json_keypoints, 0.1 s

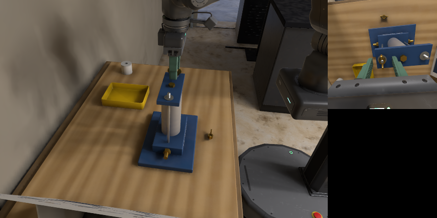R 610 247 1042, 0 0 -100, 9 100 0, 48. Base. Camera 592 883 1408, 6 -78 -62, -100 -8 0
{"arm": {"points": [610.1, 247.6, 1161.6, 607.3, 213.5, 1041.6, 613.7, 281.1, 1041.5]}, "base": [0.0, 0.0, 0.000]}

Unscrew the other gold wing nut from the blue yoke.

{"arm": {"points": [610.0, 247.4, 1161.2, 606.7, 209.4, 1041.4, 614.0, 284.8, 1041.1]}, "base": [-0.1, -0.2, 0.000]}
